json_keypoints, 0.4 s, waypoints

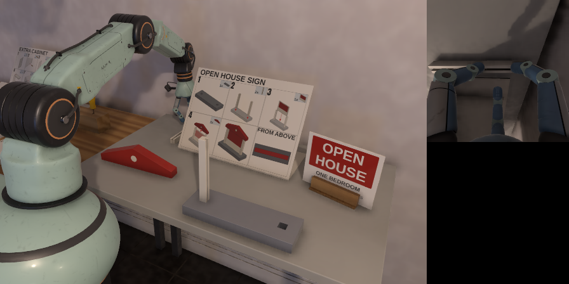R 654 95 56, 0 -12 -99, 87 -48 6, 50, tips 0 -34 147, 28 16 147, -29 16 147. Base. Camera -390 -615 595, 77 44 -46, 50 -87 0
{"arm": {"points": [654.4, 110.3, 174.6, 623.3, 112.3, 53.6, 684.7, 78.5, 57.5], "thumb": [0.0, -33.6, 146.7], "index": [28.2, 16.3, 146.8], "middle": [-28.8, 16.3, 146.8]}, "base": [0.0, 0.0, 0.000]}

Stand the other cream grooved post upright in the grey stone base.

{"arm": {"points": [653.9, 109.3, 141.3, 623.8, 110.8, 20.3, 683.5, 78.0, 24.2], "thumb": [0.0, -30.6, 146.7], "index": [25.2, 14.7, 146.9], "middle": [-25.9, 14.8, 146.8]}, "base": [-0.1, 0.2, 0.000]}
